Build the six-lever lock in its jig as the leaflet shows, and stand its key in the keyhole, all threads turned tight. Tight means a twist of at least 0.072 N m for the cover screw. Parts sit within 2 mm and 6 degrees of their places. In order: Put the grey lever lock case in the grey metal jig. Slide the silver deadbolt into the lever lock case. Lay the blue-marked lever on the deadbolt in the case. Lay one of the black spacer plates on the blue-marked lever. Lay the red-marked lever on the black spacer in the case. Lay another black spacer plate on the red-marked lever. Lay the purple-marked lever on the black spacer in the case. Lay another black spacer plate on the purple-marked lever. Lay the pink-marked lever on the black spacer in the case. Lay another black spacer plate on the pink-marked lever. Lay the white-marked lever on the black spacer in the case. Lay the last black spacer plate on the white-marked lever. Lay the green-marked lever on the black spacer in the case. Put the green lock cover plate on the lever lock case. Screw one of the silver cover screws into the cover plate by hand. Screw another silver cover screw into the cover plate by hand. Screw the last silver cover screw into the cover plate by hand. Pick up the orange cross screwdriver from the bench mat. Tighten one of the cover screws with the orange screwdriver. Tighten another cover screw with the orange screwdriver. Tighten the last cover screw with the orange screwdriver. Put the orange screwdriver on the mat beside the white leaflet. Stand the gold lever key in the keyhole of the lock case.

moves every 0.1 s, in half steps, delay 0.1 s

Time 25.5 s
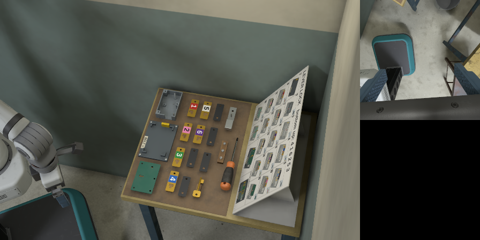C556 R394813411500600500537500407110e320727459

hold
R503498505500502500500
R507496516500504500500
R515492533500506500500
R522490549500510500500
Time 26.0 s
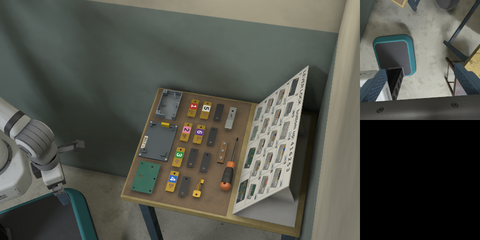C556 R395813413500600500535500406110e319727460

R531484563500514500500
R539480580500516500500
R542480588500518500500
R544480589500520500500
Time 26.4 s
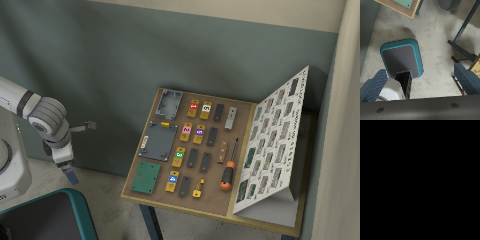C556 R402809428500600499525499403110e319727462

R544478589503520500500
R543478591503518500500
R543480591500518500500
R544480589500520500500
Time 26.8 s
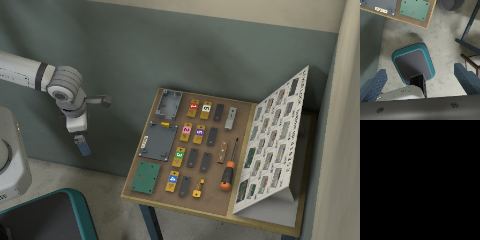C556 R411805448500600499510499401110e321727463

R544480589501520498500
R542480588501518498500
R542480588503518500500
R544480589502520501500
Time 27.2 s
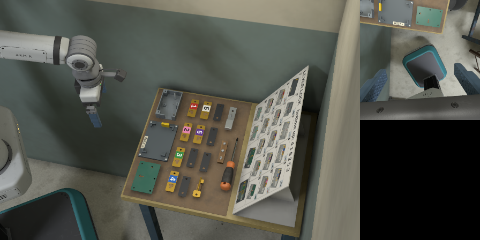C556 R420800468500600499496499400110e328728465

R544480589500520500500
R543480591501518498500
R537482578501516498500
R529486559501512498500
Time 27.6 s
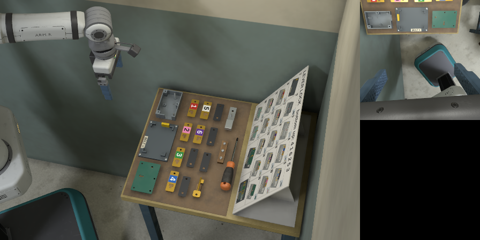C556 R429796487500600499481499402110e337731470

R518490538502508501500
R510494523
R506498512500502500500
hold
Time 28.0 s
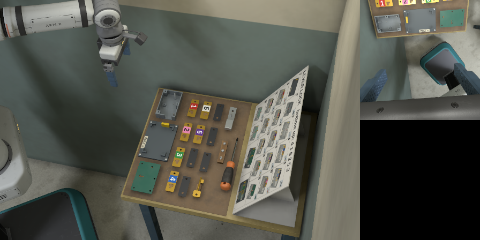C556 R433794495500600500476500403110e343733473

hold
hold
hold
B501500499
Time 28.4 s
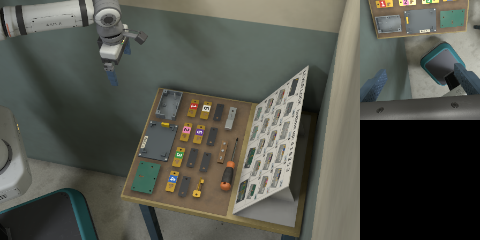C556 R433794495500600500476499403110e343733473

B507500490
B516500475
R506502499 B526499456
R505502497 B535498438
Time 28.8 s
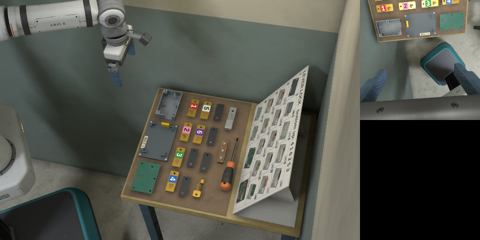C556 R438794493500600500473500404110e347733474

B540498426
R501502498500502500500 B541497421
B538496421
R498498499 B532494430
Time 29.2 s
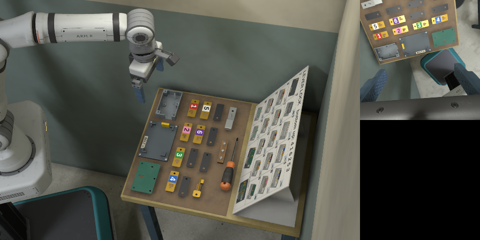C556 R458794476500600499458499409110e363733472

B523492449
B512490475
R495498503
R493496505501498498500
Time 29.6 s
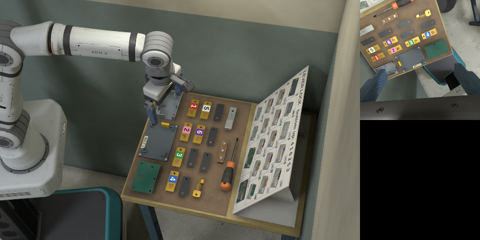C556 R467794460500600500446500416110e374733468

hold
R502500501500500500500
hold
hold
